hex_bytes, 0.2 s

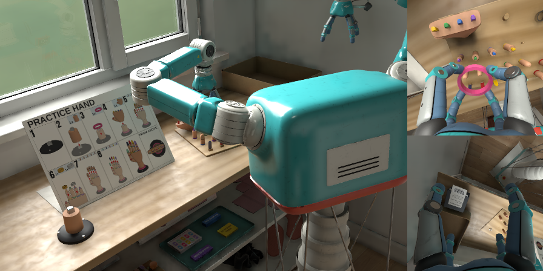R 467 469 1643, 0 100 0, -94 0 -35, 126, tips 0 -73 123, 72 0 123, 0 72 123, -72 0 123. L -36 664 1513, -1 100 0, 48 0 88, 55, tips 0 34 123, 34 0 123, 0 -34 123, -34 0 123. Base. Camera 797, -3 46 89, 100 7 0

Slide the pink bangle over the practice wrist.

8008008008008008000008008008008008008008008008008008008007C05B37F97E97FE721AD5800800800800800800800800800800800800800800800
